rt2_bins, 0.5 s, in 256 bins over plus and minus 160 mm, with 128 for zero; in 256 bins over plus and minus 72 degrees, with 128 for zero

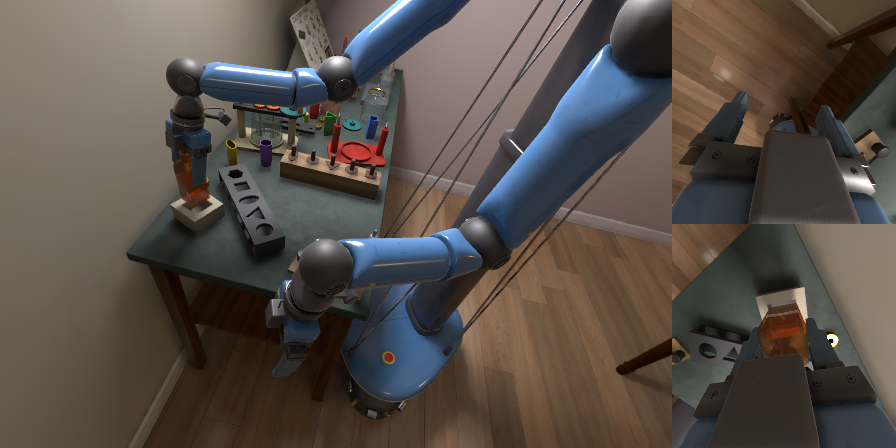R 686 -147 909, 13 12 -98, 68 -74 0, 56. L 512 281 865, 26 0 -97, 0 -100 0, 94. Base. Camera 552 532 1439, -26 -65 -71, -97 21 15

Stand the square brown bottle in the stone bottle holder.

0 127 129 106 128 128 129 129 128 128 128 128 128 128 0 128 128 128
